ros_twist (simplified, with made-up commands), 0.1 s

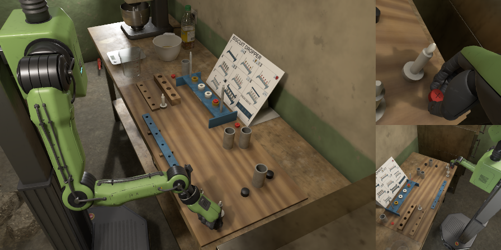R 475 -350 33, 0 0 -100, 83 -56 0, 17, tips 15 31 124, 24 63 126, 6 64 125, -10 41 64. Base. Camera 304 -884 969, 14 73 -66, 98 -18 0

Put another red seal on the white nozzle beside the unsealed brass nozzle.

twist: {linear: {x: -0.002, y: 0.005, z: 0.064}, angular: {x: -0.02, y: -0.04, z: -0.04}}
gripper: {position: 0.002}
thumb: {thumb_x: 0.000, thumb_y: 0.000, thumb_z: 0.000}
index: {index_x: 0.000, index_y: 0.000, index_z: 0.000}
middle: {middle_x: 0.000, middle_y: 0.000, middle_z: 0.000}
ring: {ring_x: 0.000, ring_y: 0.001, ring_z: -0.019}
cmd_vel: {linear: {x: 0.000, y: 0.000}, angular: {z: 0.00}}
